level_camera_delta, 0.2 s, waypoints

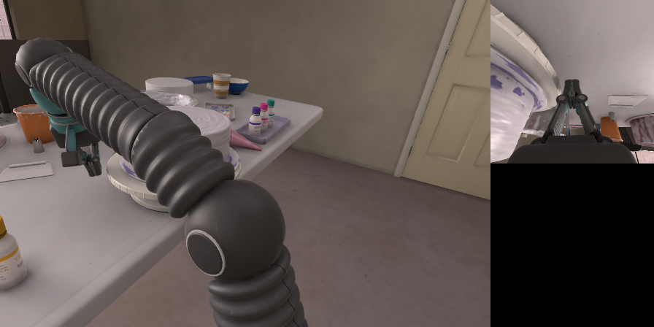R -296 301 543, -1 93 36, -92 13 -36, 0. Camera 375, 4 44 90, 100 -8 0

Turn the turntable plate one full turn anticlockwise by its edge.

R509499503500500500501
